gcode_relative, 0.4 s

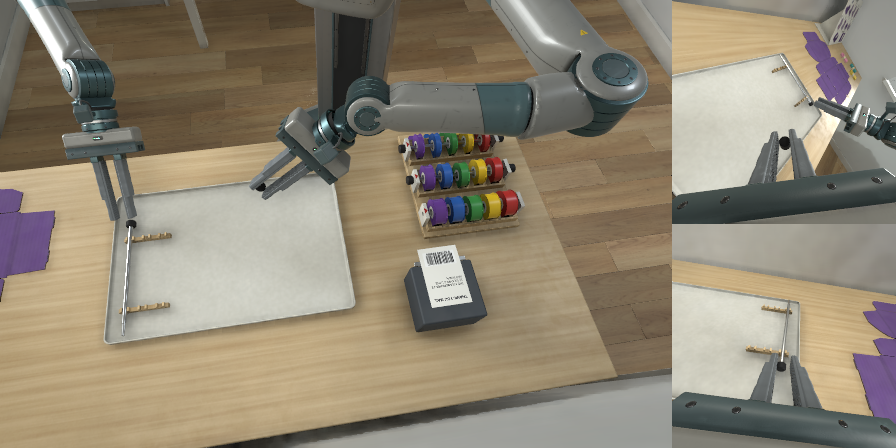R 715 -274 53, 69 33 -65, 44 -90 0, 22. L 616 8 139, 36 -64 -68, -11 -75 65, 19. Base. Camera 948 240 786, -42 -11 -90, -29 96 2

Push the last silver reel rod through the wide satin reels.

T1 G91 G1 X-0.3 Y0.4 Z-1.0
T2 G91 G1 X-14.7 Y99.3 Z0.8 A-4.5 B14.4 C14.5 S0.0
